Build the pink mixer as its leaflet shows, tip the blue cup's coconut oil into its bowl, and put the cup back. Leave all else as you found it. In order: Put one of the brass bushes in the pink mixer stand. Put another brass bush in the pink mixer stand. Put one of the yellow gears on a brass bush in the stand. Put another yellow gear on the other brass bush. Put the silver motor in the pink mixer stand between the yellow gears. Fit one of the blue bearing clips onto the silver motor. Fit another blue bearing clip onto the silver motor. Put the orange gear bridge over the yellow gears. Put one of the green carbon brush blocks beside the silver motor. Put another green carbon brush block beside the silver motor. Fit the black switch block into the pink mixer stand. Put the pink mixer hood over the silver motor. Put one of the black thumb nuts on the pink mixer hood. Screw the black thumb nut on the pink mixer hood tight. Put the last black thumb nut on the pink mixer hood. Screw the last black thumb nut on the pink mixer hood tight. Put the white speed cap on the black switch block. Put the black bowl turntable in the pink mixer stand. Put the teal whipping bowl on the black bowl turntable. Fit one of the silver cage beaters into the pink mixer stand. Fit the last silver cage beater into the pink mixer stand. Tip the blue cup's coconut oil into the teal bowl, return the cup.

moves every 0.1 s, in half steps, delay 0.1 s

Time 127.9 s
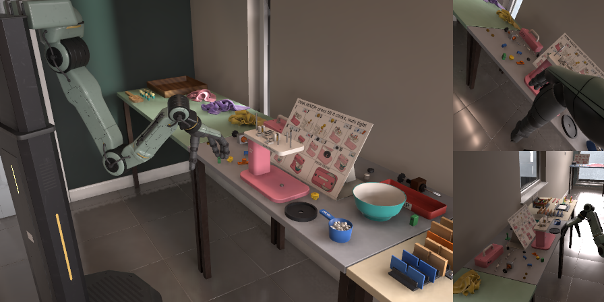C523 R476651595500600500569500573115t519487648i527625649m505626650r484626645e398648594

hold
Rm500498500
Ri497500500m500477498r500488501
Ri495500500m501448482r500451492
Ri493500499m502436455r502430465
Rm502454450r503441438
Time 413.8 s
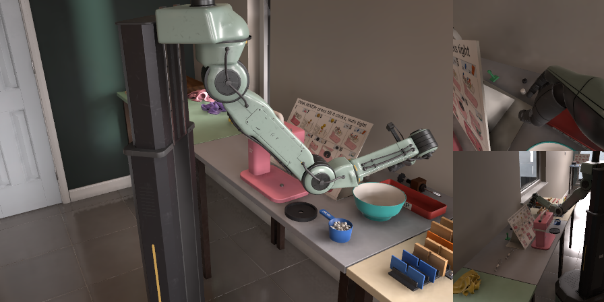C523 R633661593441570539567515573023t519527649i520585651m508553590r487549579e566634532

R536514557498498503500
R534514553500500503500
R531516551499502502500
R530516549
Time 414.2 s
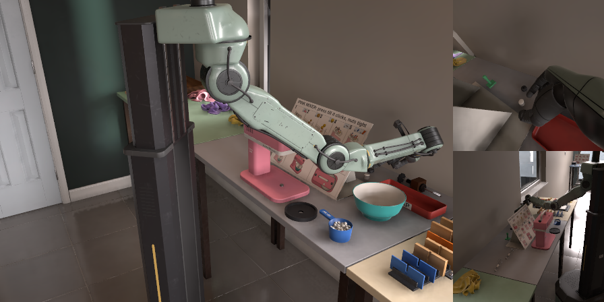C523 R641665605437568537565519574023t519527649i520585651m508553590r487549579e576622539

R527516550498504499500
R526520551499508494500
R522530556501514486500
R513532551505516478500
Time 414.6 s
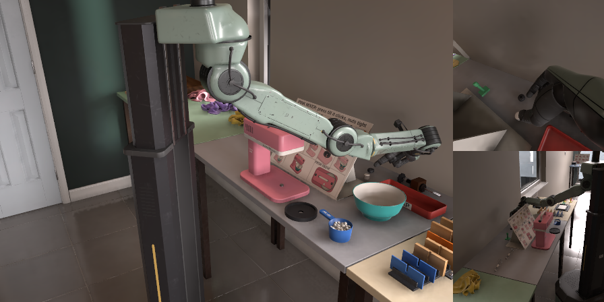C523 R646670617442571540569516571023t519527649i520585651m508553590r487549579e579614545

R499526543507516475500
R488518534507514478500
R482514529507510485500
R484510523505506491500
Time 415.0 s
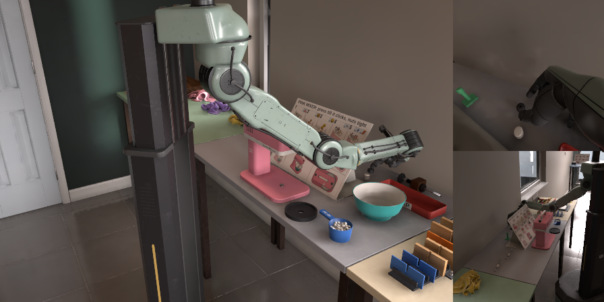C523 R645674626457576548577502564023t519527649i520585651m508553590r487549579e568627546

R490506513
R498502503
hold
hold
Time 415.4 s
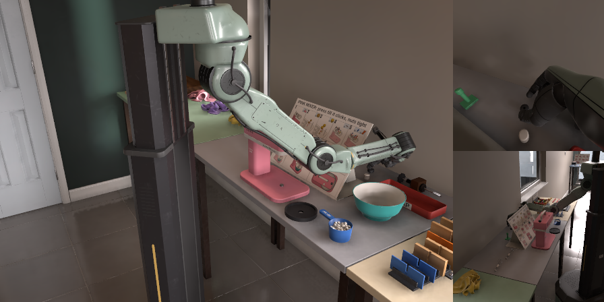C523 R644675628459577549577500564023t519527649i520585651m508553590r487549579e566629547

R493514505
R490530510501502498500
R492534507
R498528503
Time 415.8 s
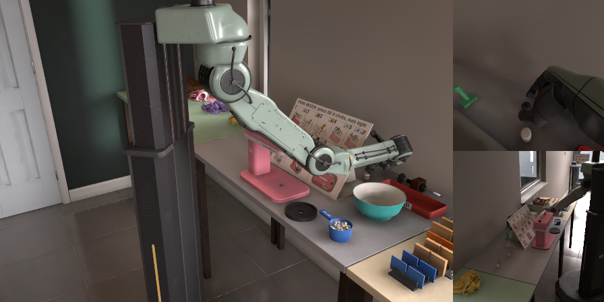C523 R643680629460577550578500563023t519527649i520585651m508553590r487549579e565631547

R500516500
hold
Ri500500499
Rt499503500i500496500
Rt499506500i501494500
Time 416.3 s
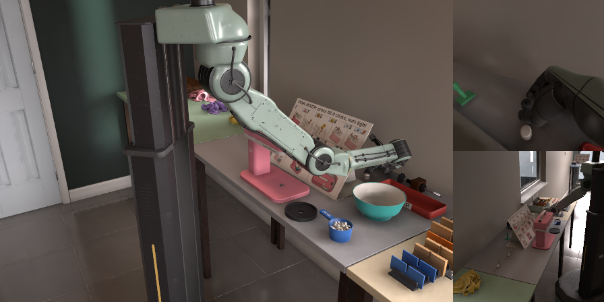C523 R643682629460577550578500563022t521528649i520584650m508553590r487549579e565630547

Ri500495500
Rt499506500i501493500
Rt498506500i500494500
Ri500494500
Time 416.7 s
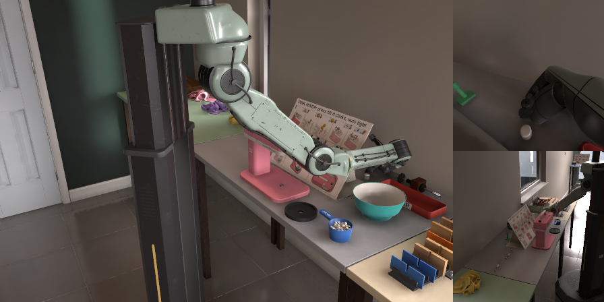C523 R643682629460577550578500563012t521534649i521576651m508553590r487549579e565630547

Rt498502499i500498499
Rt499505498i501495498m500500499
Rt499509497i501491497m500500496r500500497
Rt499512497i501489497
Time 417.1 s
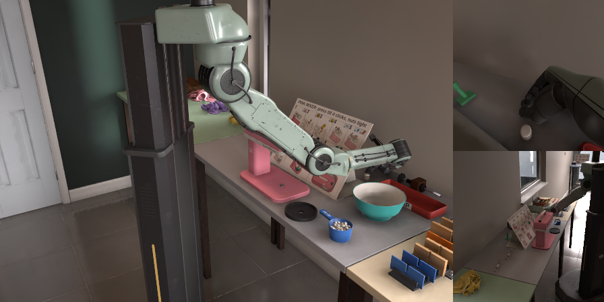C523 R643682629460577550578500563010t521535649i521575650m508553588r487549579e565630547

Rt499510498i501491498m500500496r500500496
Rt499506499i501495499m500500496r500500497
Rt499505499i501496499m500500496r500500497
Rt499506498i501494498m500500496r500500497
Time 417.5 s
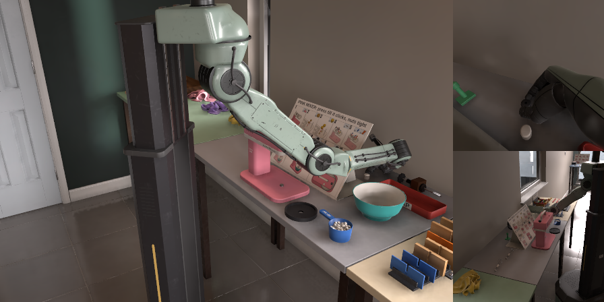C523 R643682629460577550578500563010t521535649i521575650m508553583r487549574e565630547

Rt499508498i501493498m500500496r500501497
R500500500t499509498i501491498r500501497
R500488500t499506499i500495499m500500497
R502474497t499505499m500500499r500501499
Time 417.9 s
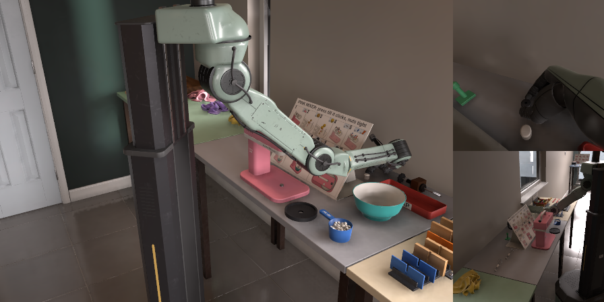C523 R643681629460577550578500563010t520535649i521575650m508553579r487550571e565631547

R506466489499500502500t501505499m500500501r500501500
R512466482498498503500t501506499
R524468473494496511500m500500502r500500501
R531472468489496520500
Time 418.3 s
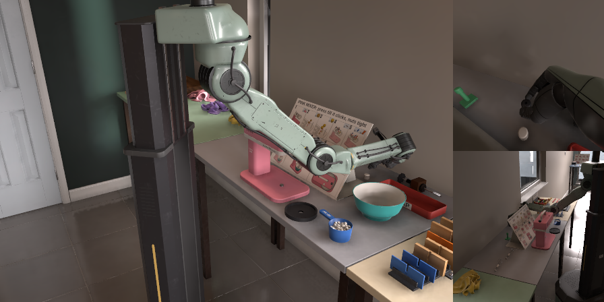C523 R646673624455576547577506564010t520535649i521575650m508553580r487550571e569627546

R523472462489494524500
R509468456488492521500t501507498i501493498
R497468449494494511500t501508498i501492498m500500498r500500499
R488470442t501509498i501491498m500501497r500501498
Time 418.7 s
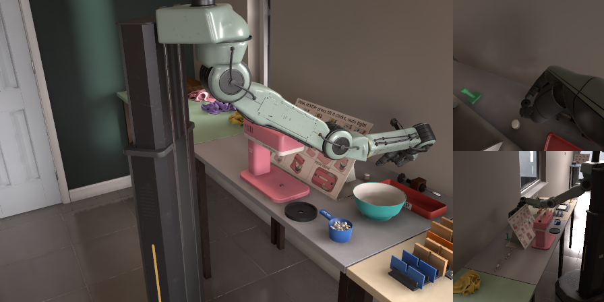C523 R648667615444572541573519566010t520535649i521575650m508553580r487550571e577617544

R480476438502498497500t501510498r500501497
R476476437503500492500t501511497i502489497m500500498
R472478439503500492500
R468478431506502492500m500500499
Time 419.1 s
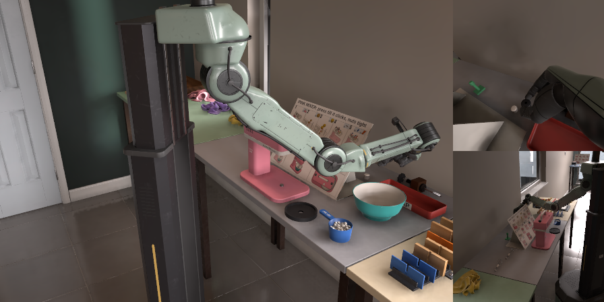C523 R643662601448574542574514566010t520536649i521575650m508554577r487551568e569630536

R467474420509504492500r500500499
R466474411509504492500
R467472410507502491500
R466474414506502492500
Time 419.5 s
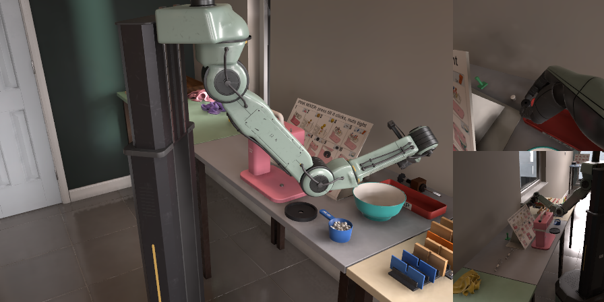C523 R636656582456576548577504564010t520536649i521575650m508554576r487551567e559640526

R464476420505502494500
R465480434504500495500
R471486449500498497500
R482492471
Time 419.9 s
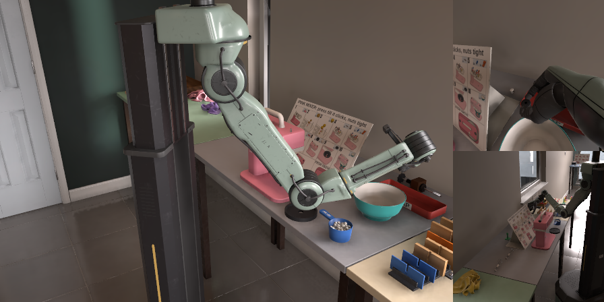C523 R629652567460577550578499562010t520536649i521575650m508554576r487551567e552645519

hold
Rt502509498i501490497m500500499
R499500502t502506499i501493498
Rt501504499i500495498m500500501r500500502
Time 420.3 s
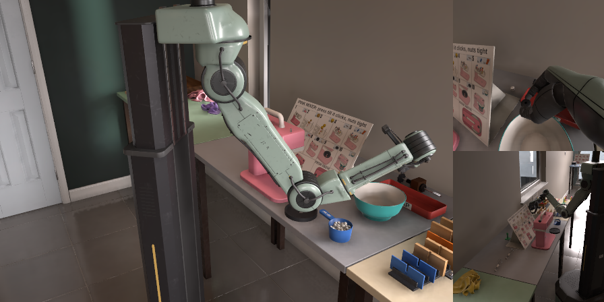C523 R629651566460577550578500563010t521535649i521575650m508554576r487551567e552645518

R498496499t500505499m500499503r500499503
R500490500m500499504e500490500
R500480500i500495499r500499502e500478500
R500470500e498468499
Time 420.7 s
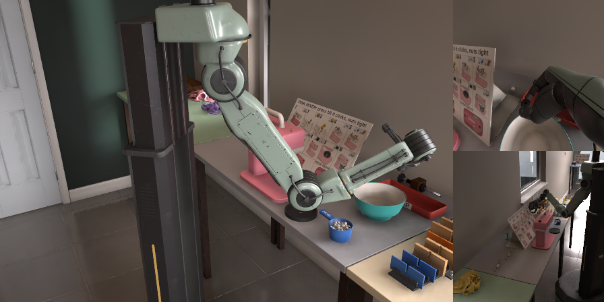C523 R629649566459577550578500563010t521535649i521575650m508553579r487550570e552643518

R500462500e500462500
R500454500e500458500
R500448500e503456500
R500450500e503458500
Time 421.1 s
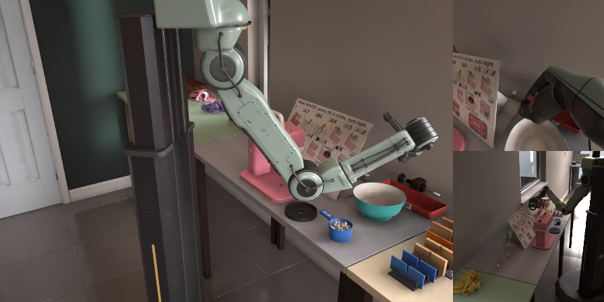C523 R628639566460577550578500563010t521535649i521575650m508553580r487550571e553634518

R500460500e500462500
R500462500e500462500
R500460500e500462500
R500460500e500462500
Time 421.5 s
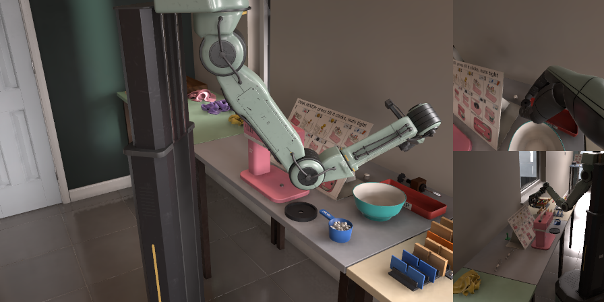C523 R628628566460577550578500563010t521535649i521575650m508553580r487550571e553625518

R500464500e498462499
R500462500e498460499
R500462500e498460499
R500460500e500460500
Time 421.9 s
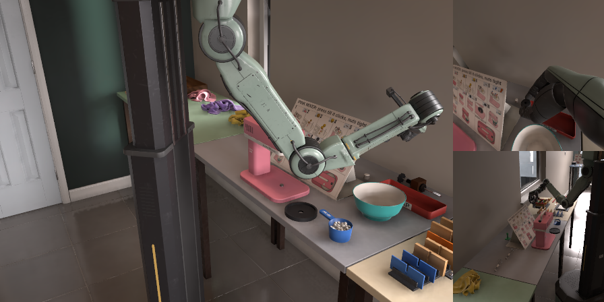C523 R629620566460577550578500563010t521535649i521575650m508553580r487550571e553616518

R500460500e500462500
R500460500e500462500
R500462500e498462499
R500462500e498460499
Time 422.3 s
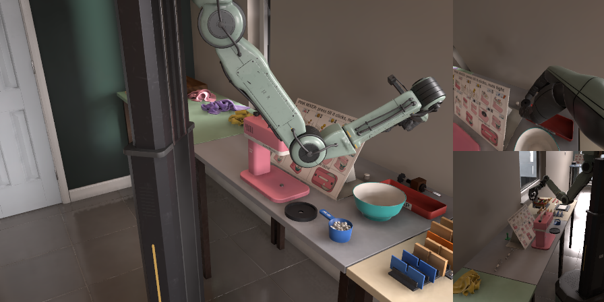C523 R629612566460577550578500563010t521535649i521575650m508553580r487550571e553607518

R500462500e498460499
R500458500e500460500
R500460500e500462500
R500462500e500462500
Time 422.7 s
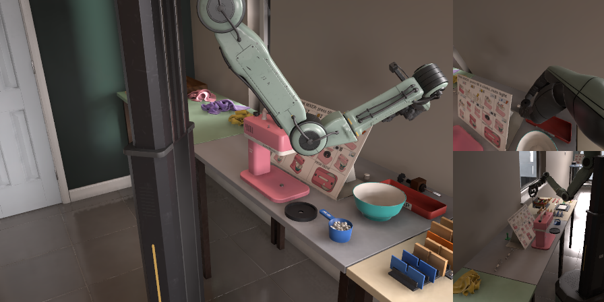C523 R629603566460577550578500563010t521535649i521575650m508553580r487550571e553598518

R500462500e498462499
R500462500e498462499
R500464500e498462499
R500468500e496462499
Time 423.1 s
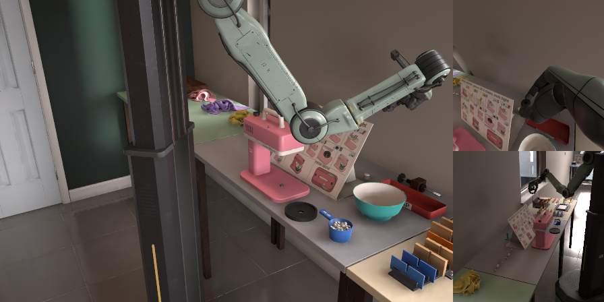C523 R629595566460577550578500563010t521535649i521575650m508553580r487550571e553590518

R500478500e494470501
R500488500e497484500
hold
hold
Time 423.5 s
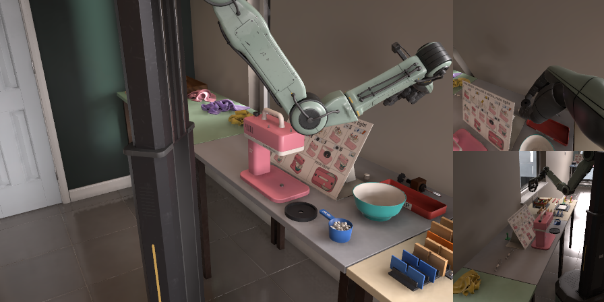C523 R629592566460577550578500563010t521535649i521575650m508553580r487550571e552585518

hold
B496500500
B487500500
B477500500
B469500500
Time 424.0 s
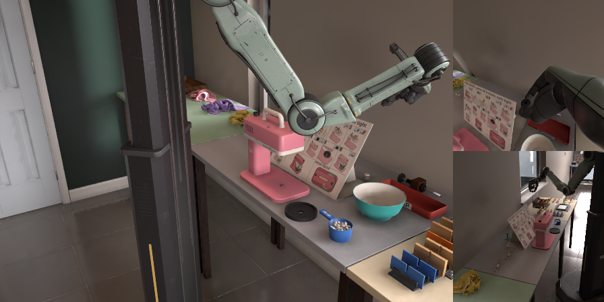C523 R624592567459576550578500563010t521535649i521575650m508553580r487550571e547585520

B461500500
R494498501 B454500500
B448500500
B444500501
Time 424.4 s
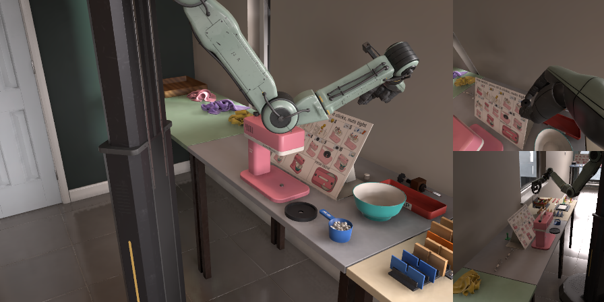C523 R604592573459577550578500563010t521535649i521575650m508553580r487550571e528586525

B442500501
B442500500
B442500500
B444500500
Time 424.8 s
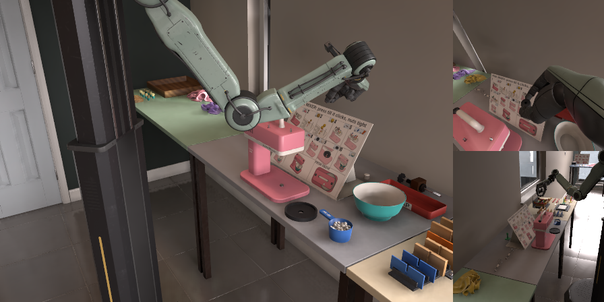C523 R576592581460577550577500563010t521535649i521575650m508553580r487550571e503586532

B449500500
B455500500
B461500500
B469500500
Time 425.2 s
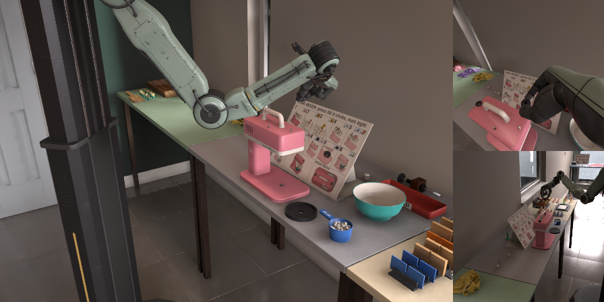C523 R559592586460577550578500563010t521535649i521575650m508553580r487550571e483586538

B478500500
B487500500
B496500502
B500500512
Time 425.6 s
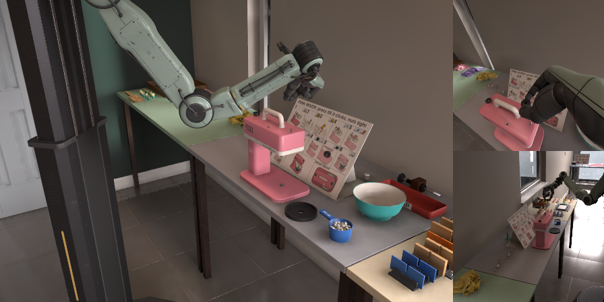C523 R552591588460577550577500563010t521535649i521575650m508553580r487550571e477586540

B501500526
R500500503 B500500539
B500500548
R496498505 B500500552
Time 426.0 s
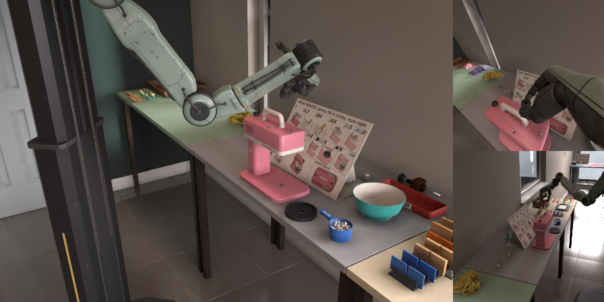C523 R548592604454577545570500571010t521535649i521575650m508553580r487550571e477586548

B500500551
B500500545
B500500535
B500500522
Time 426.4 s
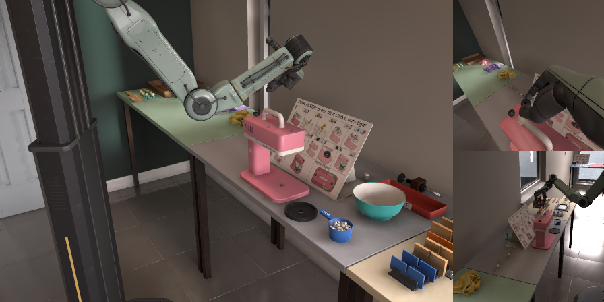C523 R539592624448577538559500580010t521535649i521575650m508553580r487550571e476585559

hold
R500500497
hold
hold
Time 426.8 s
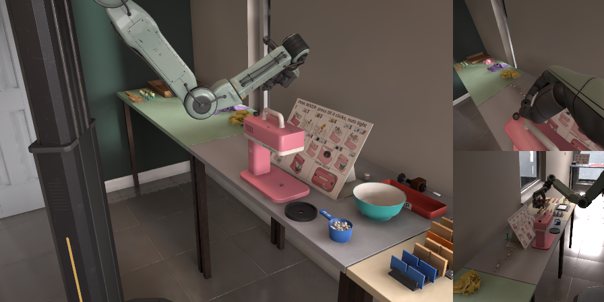C523 R537592626448577537558500581010t521535649i521575650m508553580r487550571e476586560

hold
hold
R510508485
R520516465502502501500
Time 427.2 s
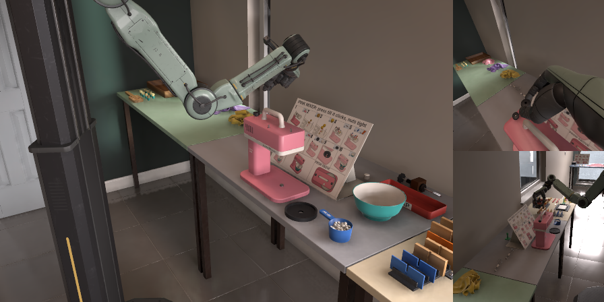C523 R538593625448577537558500581010t521535649i521575650m508553580r487550571e476585559

R529520444
R534524428500504503500
R539526413500506503500i501494499m500500501r500500501
R537530402499508502500
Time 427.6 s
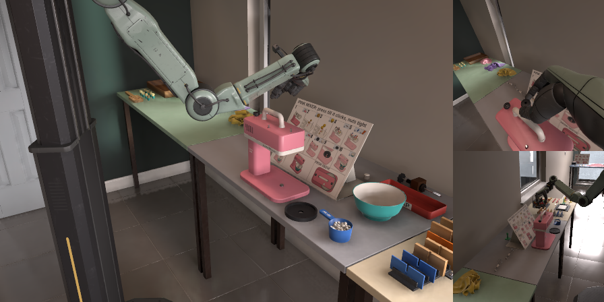C523 R546598609448575540561500579010t521535649i521575650m508553580r487550571e479585552

R533532404497508500500i501493498
R529534413498506499500t500507499i501492498m500500499r500501499
R522536433500504500500t500508498i501492498m500501498r500501498
R515538456500504500500t500510498i501491498m500501497r500501497
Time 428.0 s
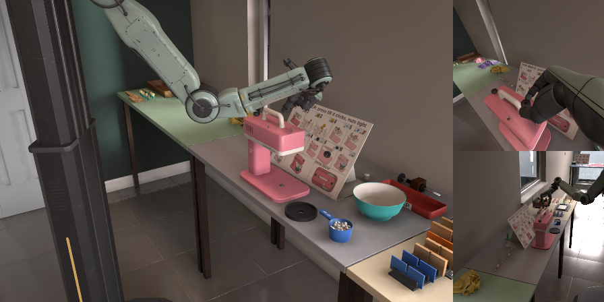C523 R552606590449575543565500576010t521535649i521574650m508553579r487551571e481583544

R509536476501502498500t500511497i501490497m500501497
R505532491i502489497r500501498
R501518498t501510498i502490497
Rt501509498i501492498m500500499
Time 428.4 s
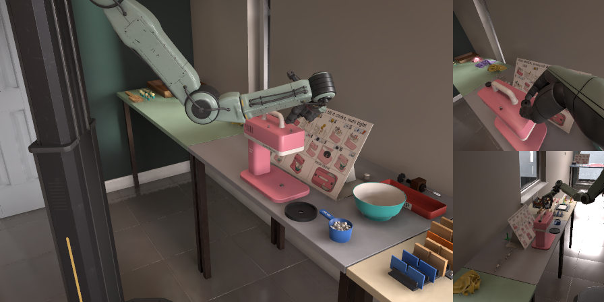C523 R554612587450575544565499576010t521535649i521574650m508554576r487552568e480584543

R500500500t501507498i501493498
Rt501505499i500495499m500500501r500499501
Rm500499503r500499502
R500504500r500499503
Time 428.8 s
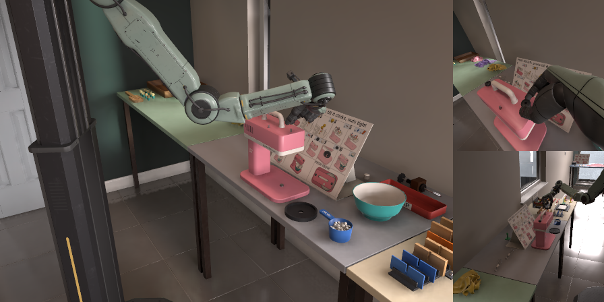C523 R554612587450575544565500576011t521535649i521575651m509554577r487551569e480584543

R499508502499500502500m500499503r500499502
R499510502
R500510500
R500510500
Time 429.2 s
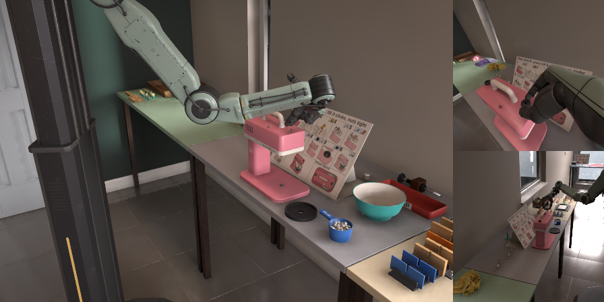C523 R553614587450575543565500576010t521535649i521575651m509553580r487550571e480584543

R500510500
R500508500
R500506500
R500506500
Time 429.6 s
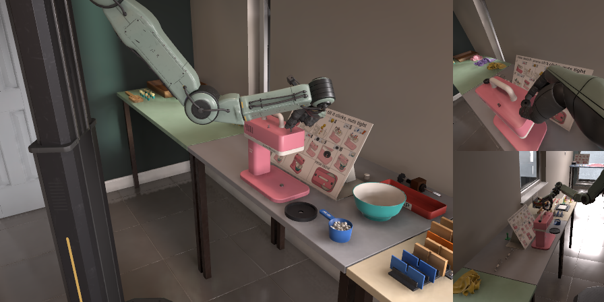C523 R554616587450575543565500576010t521535649i521575651m509553580r487550571e480584543

R500506500
R500504500
R500506500
R500508500
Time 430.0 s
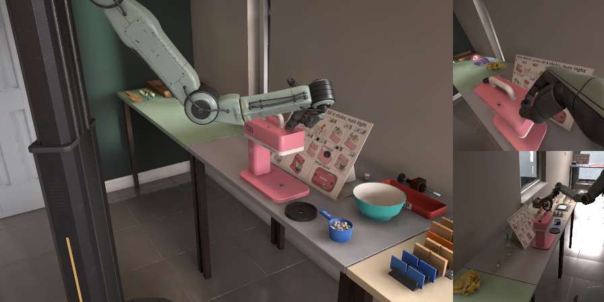C523 R554618587450575543565500576010t521535649i521575651m509553580r487550571e480584543

R498510499
hold
R500504500
Rt500506499i501493498
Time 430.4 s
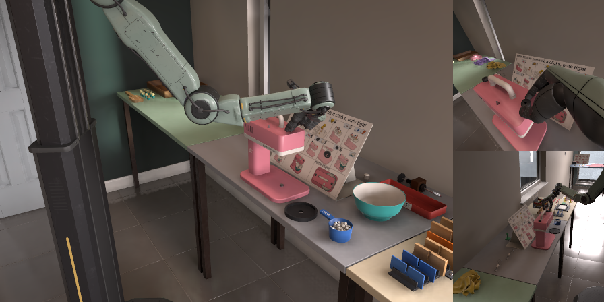C523 R554619587450575543565500576010t521535649i521575651m509553580r487550571e480584543

Rt500505499i501494498
Rt500506499i501493498
Rt500507498i501492498m500501499r500500499
Rt500506498i501493498
Rt500502500i500498500m500500499
Rt500499500i500501500m500499501r500500501
hold
Rt500499500i500501500
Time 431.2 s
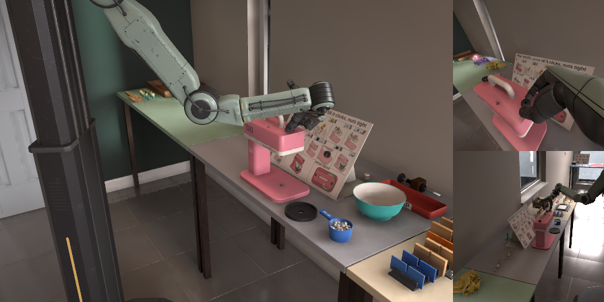C523 R554619587450575543565500576012t521534649i521577651m509552580r487550571e480584543

Rt500499500i500501500
Rt500496500i499503500
Ri499506500m500500503r500499502
Rt499498500i499504500m499500506r500499505
Rm499500506r500499506
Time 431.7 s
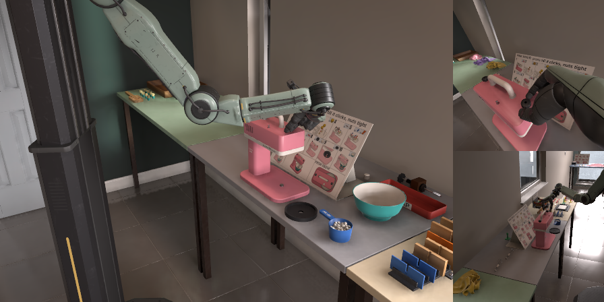C523 R554619587450575543565500576018t521530649i520582651m508552583r487549573e480584543

R500500500498500499500m499500505r500499505
R499498502493492492500m500500503r500499504
R499498504488482486500m500500503
R498496506487478482500
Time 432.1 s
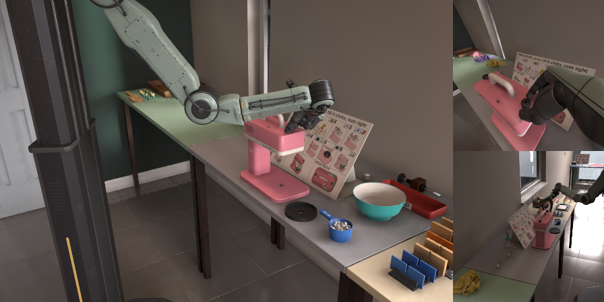C523 R553619587452580536560500580018t520530649i520582651m508552588r487548579e481583544

R498496506488478480500
R496496505488478480500
R496498502488478480500
R498498503489478478500
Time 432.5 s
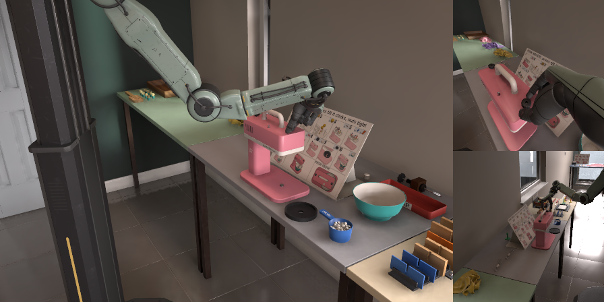C523 R553619587460589521546500589018t520531649i520582651m508552589r487548579e481583547

R496498505489478478500
R496498505491480480500
R495498503492478478500
R493500502493478479500
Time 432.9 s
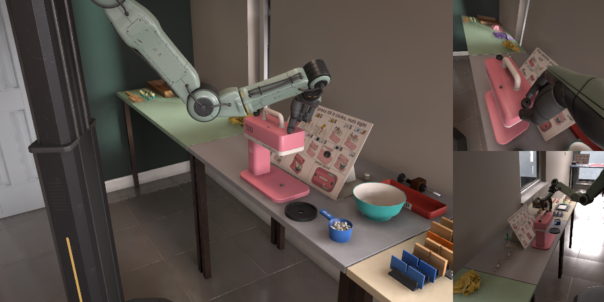C523 R553619588474596508531500595018t520531649i520582651m508552589r487548579e480584549

R493500502493480479500
R496500502495480478500
R496500502496478476500
R494500501497478478500
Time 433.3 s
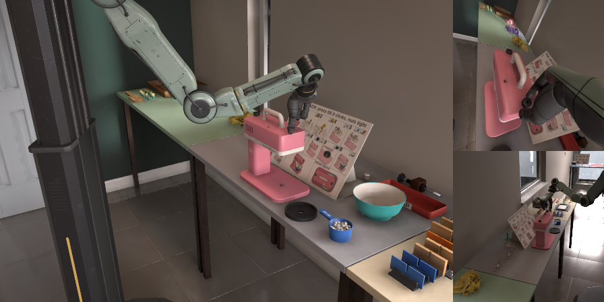C523 R553619588490600501515500599018t520531649i520582651m508552589r487548579e476586551

R494500501498480480500
R497500500499488489500
hold
R500500500500500500500
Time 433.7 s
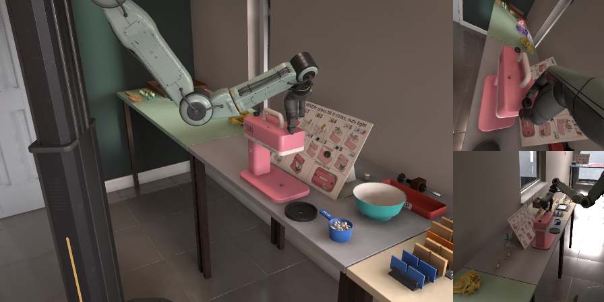C523 R552619588500600500505500600018t520531649i520582651m508552589r487548579e474587551

hold
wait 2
Rt499503500i500496500
Rt500504499i501494499
Rt500514497i502485496m500500498r500501498
